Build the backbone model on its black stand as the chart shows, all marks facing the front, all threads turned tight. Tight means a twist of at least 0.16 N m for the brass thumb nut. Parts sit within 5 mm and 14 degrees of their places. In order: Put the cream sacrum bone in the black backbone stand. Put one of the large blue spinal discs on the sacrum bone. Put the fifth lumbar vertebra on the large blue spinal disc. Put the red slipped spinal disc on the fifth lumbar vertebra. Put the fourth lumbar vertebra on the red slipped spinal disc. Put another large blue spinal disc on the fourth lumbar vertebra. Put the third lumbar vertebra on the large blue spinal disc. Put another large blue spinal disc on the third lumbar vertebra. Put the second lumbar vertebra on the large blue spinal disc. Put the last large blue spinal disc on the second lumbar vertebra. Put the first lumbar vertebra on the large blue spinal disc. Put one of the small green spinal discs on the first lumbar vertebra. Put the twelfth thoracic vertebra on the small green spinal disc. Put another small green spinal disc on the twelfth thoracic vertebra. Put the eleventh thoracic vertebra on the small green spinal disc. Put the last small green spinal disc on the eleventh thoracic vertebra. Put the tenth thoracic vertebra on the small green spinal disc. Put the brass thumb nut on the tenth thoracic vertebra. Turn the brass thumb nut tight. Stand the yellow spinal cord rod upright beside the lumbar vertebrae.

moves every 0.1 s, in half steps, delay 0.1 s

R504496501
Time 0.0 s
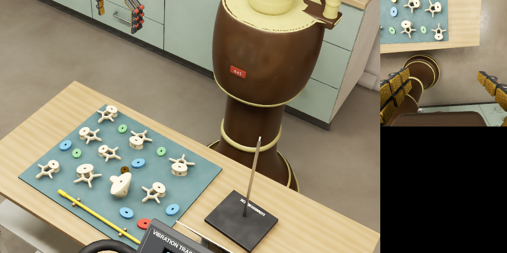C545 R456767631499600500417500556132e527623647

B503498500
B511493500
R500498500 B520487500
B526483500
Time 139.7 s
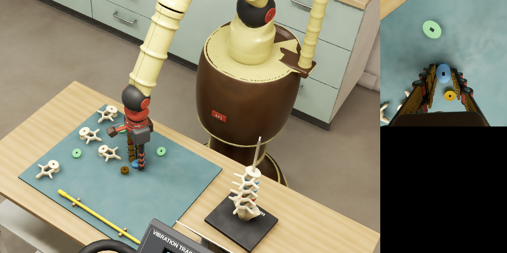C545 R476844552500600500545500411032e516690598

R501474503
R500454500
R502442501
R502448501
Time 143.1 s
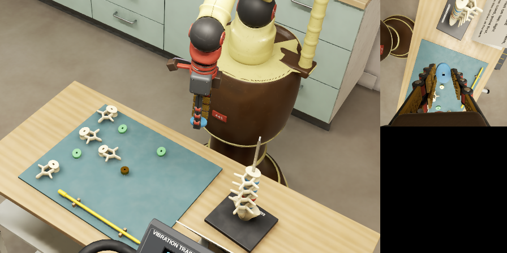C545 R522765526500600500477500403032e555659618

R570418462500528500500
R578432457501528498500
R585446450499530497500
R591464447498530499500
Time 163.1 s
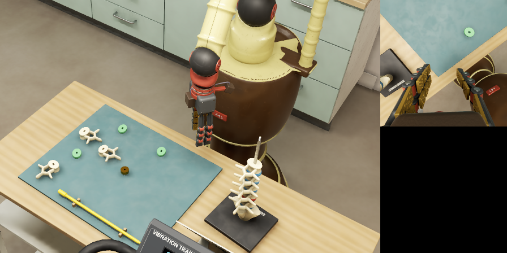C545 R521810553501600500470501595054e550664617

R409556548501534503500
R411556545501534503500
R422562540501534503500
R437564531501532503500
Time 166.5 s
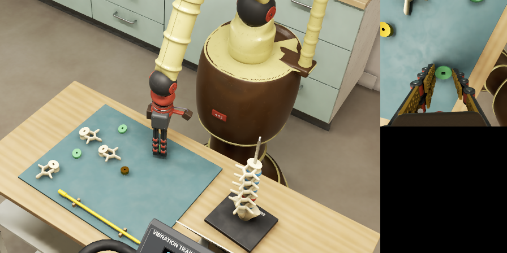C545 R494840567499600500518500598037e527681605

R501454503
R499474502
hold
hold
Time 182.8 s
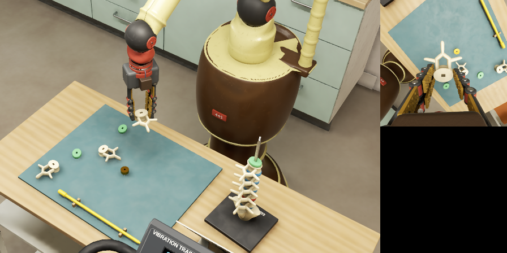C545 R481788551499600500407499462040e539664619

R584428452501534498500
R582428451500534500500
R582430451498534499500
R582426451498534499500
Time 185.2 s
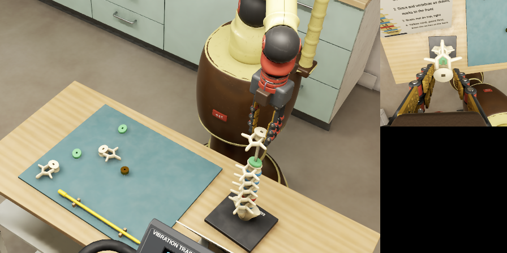C545 R560756504500600500421499562040e565662606

hold
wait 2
R499506504
R499520504
R501544503
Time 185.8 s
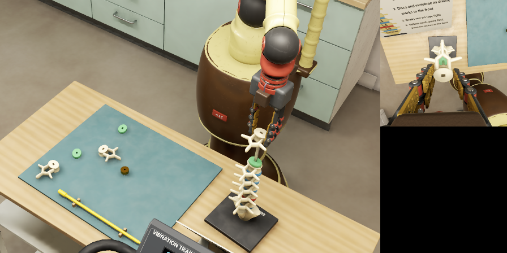C545 R559757504499600500421500562040e565662607

R501562503
R501572503
R502566501
R503552502
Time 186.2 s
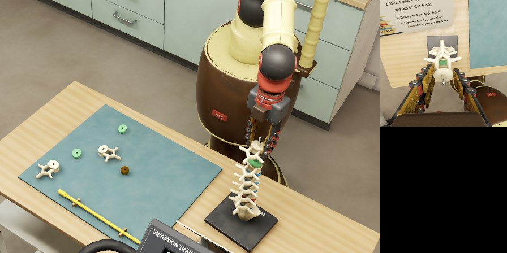C545 R559770504500600501421499562040e565664603

R503534502
R503522502
R502516501498500499514
hold
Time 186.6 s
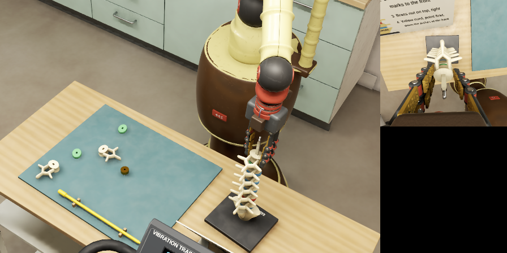C545 R559778504499600500421499562040e565667600

hold
R501498503
hold
hold
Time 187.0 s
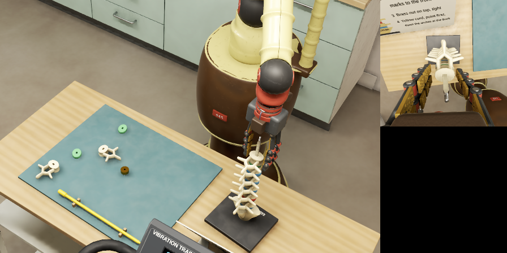C545 R560778504500600500421500562054e565667600

hold
hold
R501496503
hold
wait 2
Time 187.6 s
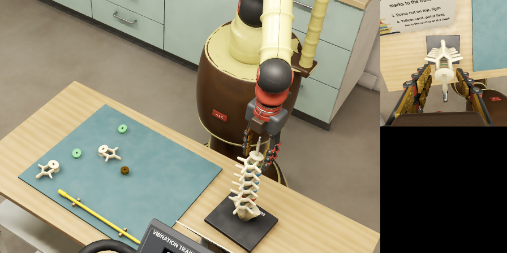C545 R560778504500600500421500562054e565667600

hold
hold
R497496505
hold
R497496505
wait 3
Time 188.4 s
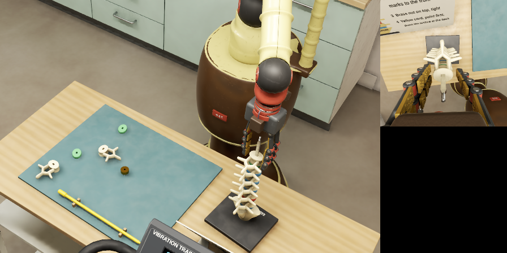C545 R559778504500600500421500562054e565667601

R507490514
R516484527
R523476549
R519476567
R491492580
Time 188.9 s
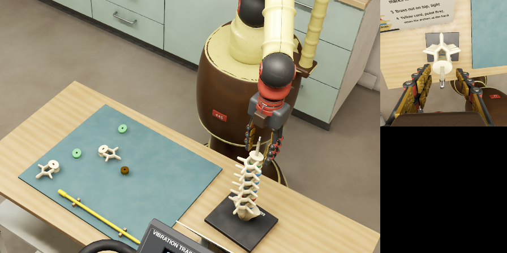C545 R562776509500600500421500562054e566664606

R457514581
R430532578
R419536576503504499500
R418538575503508499500
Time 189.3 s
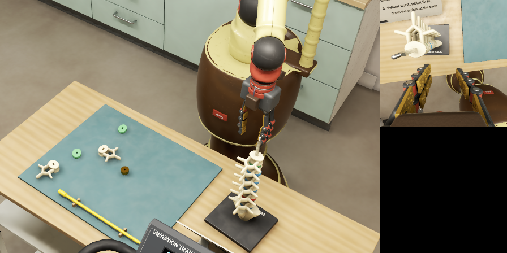C545 R556778525500600499421500562054e565660617

R418536575502510501500
R416538574502514501500
R413538572499518502500
R410540568499524502500
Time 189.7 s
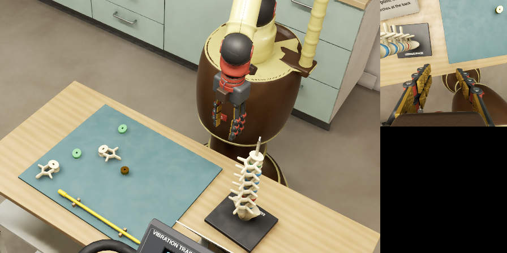C545 R536788541501600500427500568054e559659624

R410540565502528501500
R408540562502532501500
R406540560501534503500
R404540559501538503500
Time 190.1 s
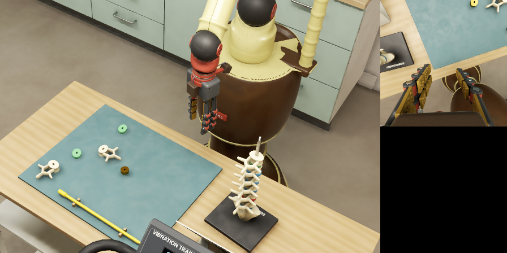C545 R520796552501600500440501580054e554660625

R406540560501540503500
R405542558501540503500
R405544558501540503500
R407544559503540502500
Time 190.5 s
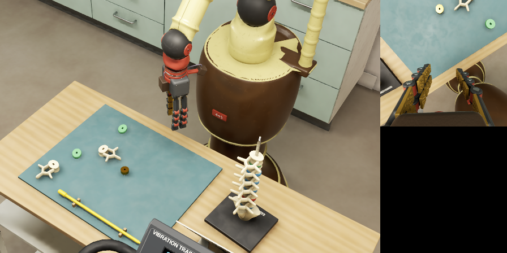C545 R499805565501600499466501594054e543664624

R406546560502540504500
R407544559501538503500
R409546560501536503500
R409548560501536503500
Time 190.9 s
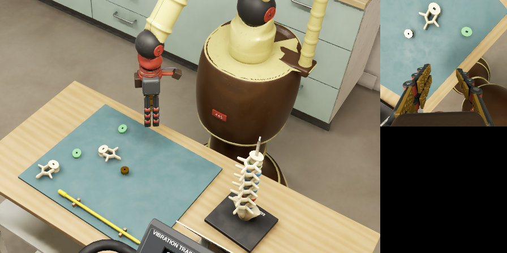C545 R482814575501600500490500599054e534668623

R411552559501536503500
R423556552501536503500
R437560542501534503500
R461554527502526504500
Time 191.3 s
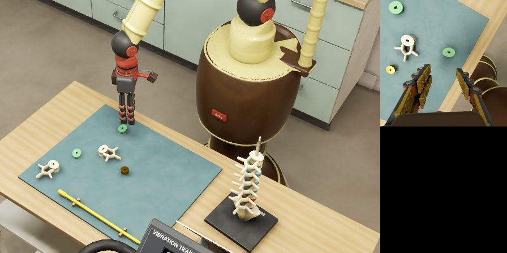C545 R463827588501600500518500598054e517677623

R482540512502516504500
R497518501501508503500
hold
hold
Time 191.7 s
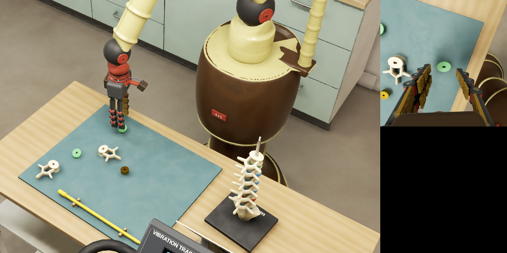C545 R459834590501600500528500596054e513680622

hold
R502498501
hold
hold
R504498498
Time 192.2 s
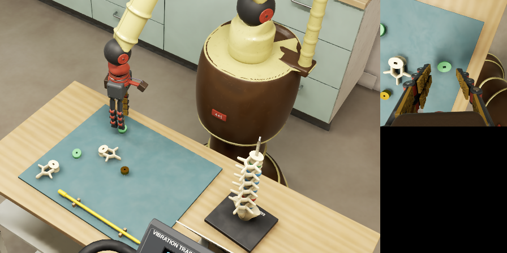C545 R459834590500600500528500596054e513680622

hold
hold
hold
R502508504
R504522505500498500500
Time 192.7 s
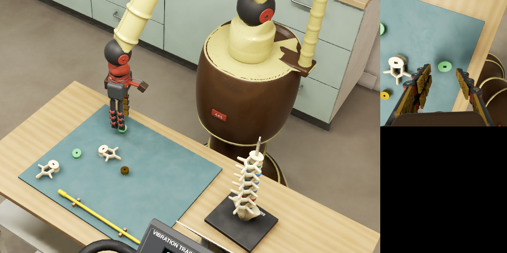C545 R460834590500600500528500596054e512681621

R506536506
R504542505500498500500
R502538504
R501524503
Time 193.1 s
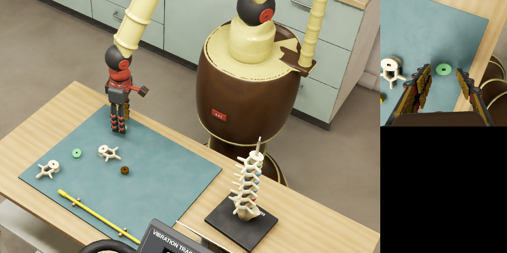C545 R460841591501600500527500596054e509685620

R502508501
hold
hold
R502496501499500502479
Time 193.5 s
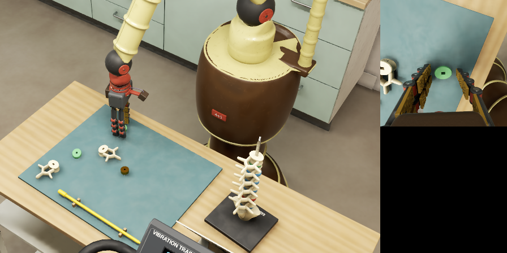C545 R460845591501600500527500596054e508687619

hold
hold
hold
R503498499
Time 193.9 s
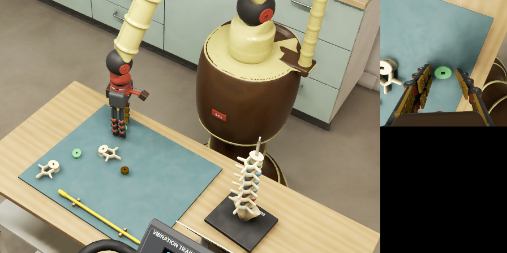C545 R460845591500600500527500596047e508687619

hold
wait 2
R502496501500500500495
R502488501
R502474501
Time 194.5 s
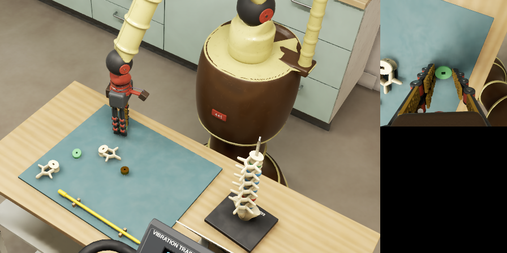C545 R460845591500600500527500596037e508687619

R502454501
R502442501
R502446501
R503462499
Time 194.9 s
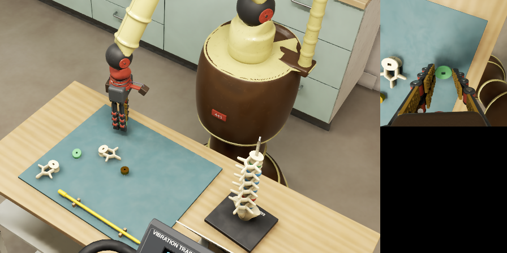C545 R460837591500600500527501596037e512682621

R503482499
hold
R502496501
hold
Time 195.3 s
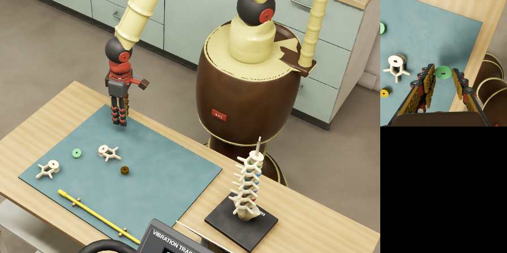C545 R460833591500600500527500596037e514679622

R502496501
hold
R503496499
R509488494500496500500
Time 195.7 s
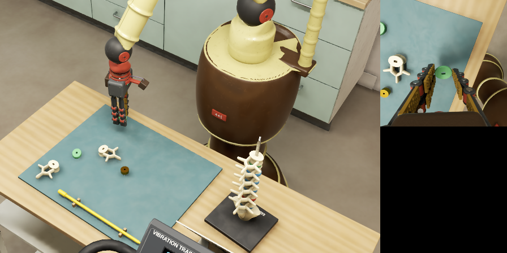C545 R460833591500600500527500596037e514679623

R519476486500494500500
R536458471500488500500
R552440457500482500500
R563428448500478500500
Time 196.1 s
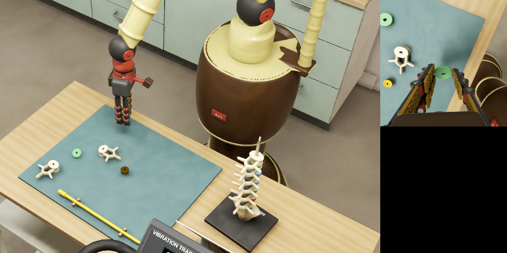C545 R464827587500600500521500598037e518677622

R566424445500478500500
R568424444501478498500
R569422442499476497500
R569422442499476497500
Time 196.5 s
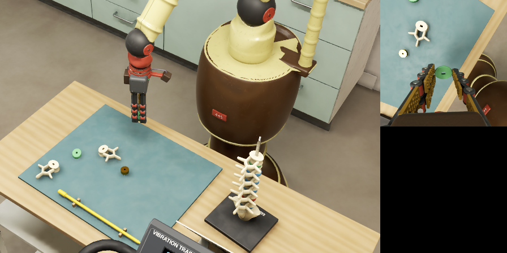C545 R478812575499600500506500600037e531669623

R568422444499476497500
R568422444499476497500
R566422443499476497500
R566422443499476497500
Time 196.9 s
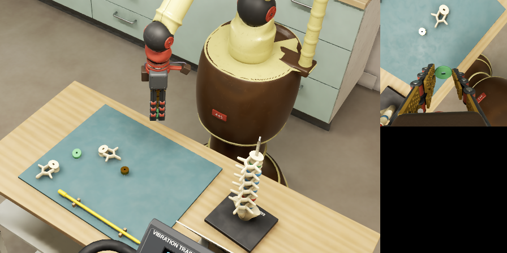C545 R493795562499600500486500599037e546662626

R566424443499476497500
R566424443499476497500
R566422443501478498500
R566422443501478498500
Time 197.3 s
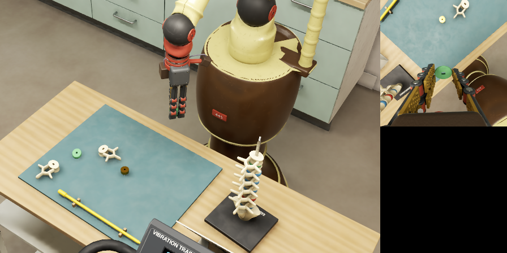C545 R505782551499600500472500596037e551659628

R566422443498476499500
R565422444499476497500
R565420444499476497500
R566422443499476497500
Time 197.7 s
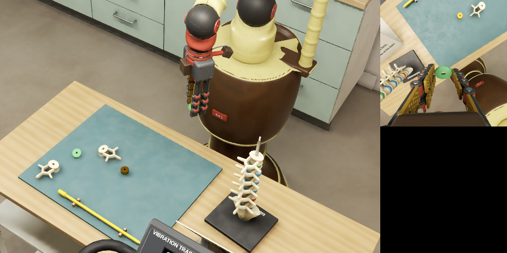C545 R519767540499600501457499590037e557657628

R567424441498476499500
R570432440500476500500
R572440437501476498500
R578452431499474497500
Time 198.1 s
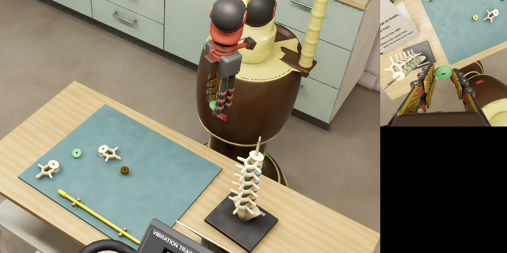C545 R533753527499600501442499582037e560656626

R582464429499474497500
R585480429498474499500
R582494429498476499500
R569506442498480499500
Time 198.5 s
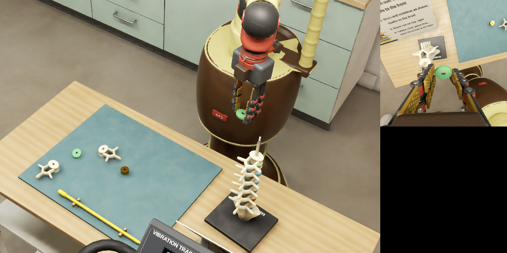C545 R550747513499600501428499570037e563658616

R552514457499486497500
R529522478499492497500
R512526493498496499500
R502528501
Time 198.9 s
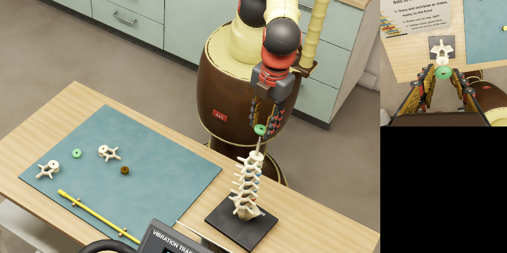C545 R559751504500600501422499563037e565662607

R501524503
R501522503
R499516502
R498508503
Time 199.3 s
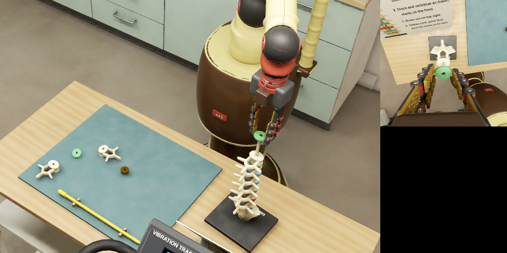C545 R560756504500600500422500563037e565662606

R498500503
hold
hold
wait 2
R498496503
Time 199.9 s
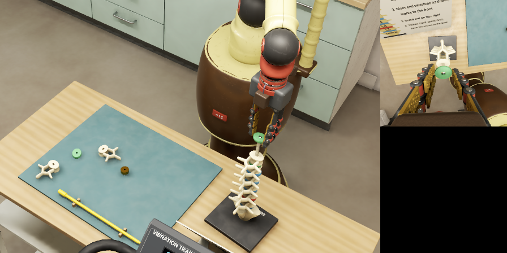C545 R559757504500600500422500563037e565663606

R497494505
hold
hold
hold
hold
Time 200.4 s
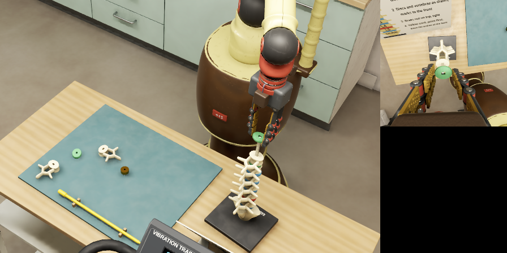C545 R559757504500600500422500563037e565663606

R501510503
R501524503
R501546503
R501560503
R501558503
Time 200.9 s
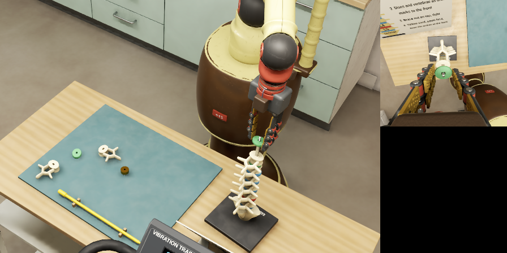C545 R559762504500600500422500563037e565663605

R501544503
R501524503
R499518504498500499514
hold
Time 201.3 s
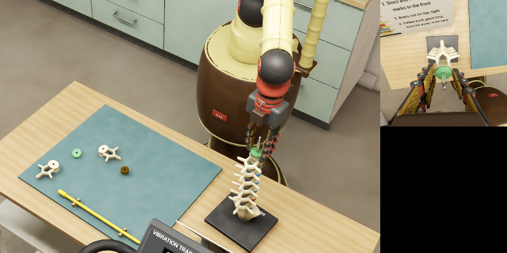C545 R559772504500600500422500563037e565666602

hold
hold
hold
hold
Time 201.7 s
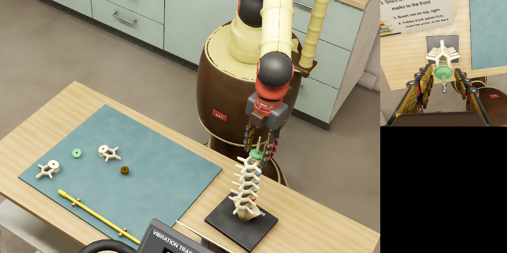C545 R559773504500600500422500563050e565666602

hold
hold
R507492512
R518486524
R533474545
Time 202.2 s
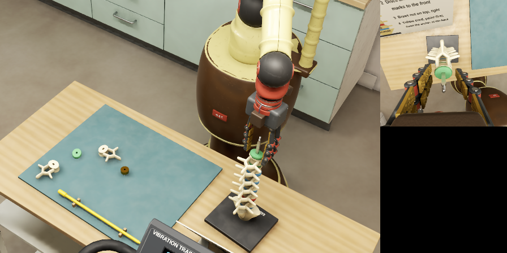C545 R560773505500600500422500563051e565666602

R540468564
R526474577
R500490581
R462514578
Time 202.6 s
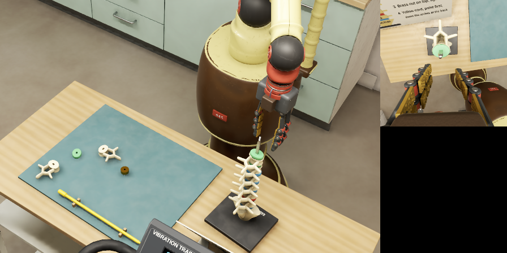C545 R566768518500600499422500563051e567659617

R433530573
R418538568
R412536562502500501503
R405536550
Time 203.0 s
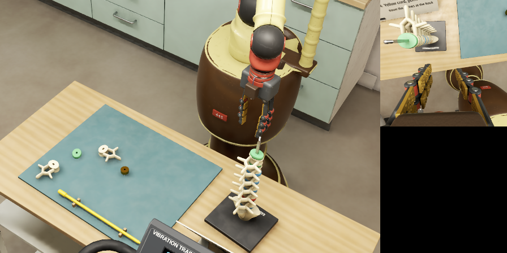C545 R555774530500600500422500563051e565658624

R399536537
R395538525500502500500
R393538514
R391536510501502503500
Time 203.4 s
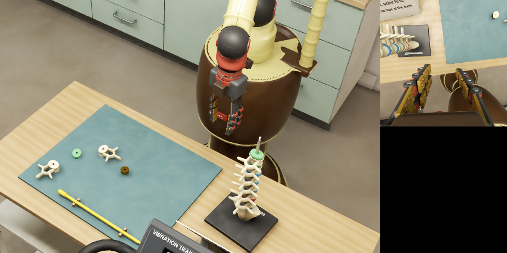C545 R535782538501600500423501563054e560659624

R391536510501502503500
R393536511
R392534508499502502500
R390534507
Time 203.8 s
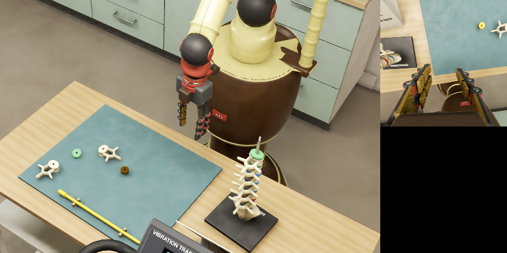C545 R514790539501600500424501564054e551662618

R390536507501504503500
R390536507
R391536506
R390536507499502502500
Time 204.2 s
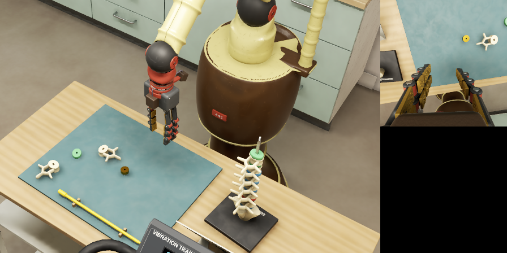C545 R489799541501600501425500566054e536670610

R392536508
R392536508498502503500
R390536507
R390536507501502503500
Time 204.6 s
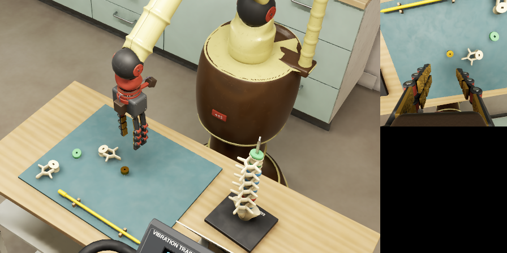C545 R467807542501600500426501567054e522678605

R391536506
R393536507499504502500
R391536506
R393536507
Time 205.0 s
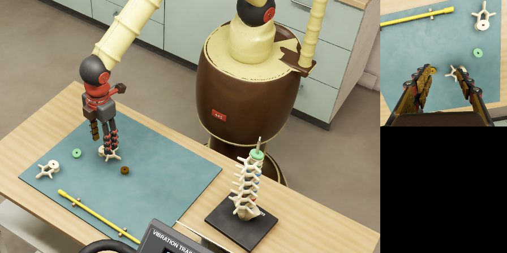C545 R448813543501600501427500568054e512686602

R393536507501502503500
R391536506
R394540505
R407548504498502503500
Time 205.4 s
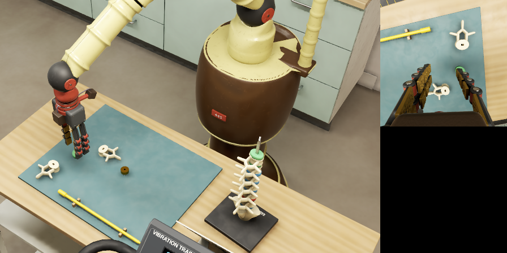C545 R423822545501600501428500569054e494704599

R426554504
R458548502
R481532500501502503500
R497514498
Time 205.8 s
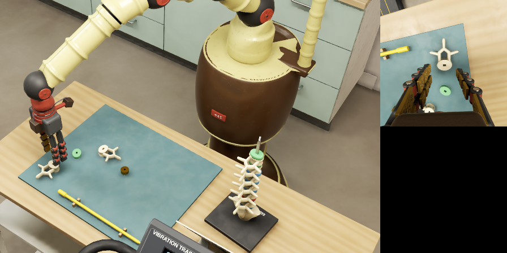C545 R410832546501600500428501570054e487714599

hold
hold
R503496499499500502500
hold
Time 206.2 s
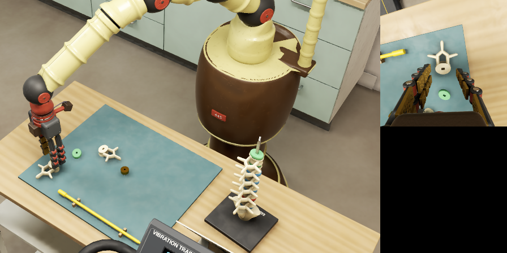C545 R409834545500600501429500570054e486716598

hold
R502508501
R502520501
R502534501
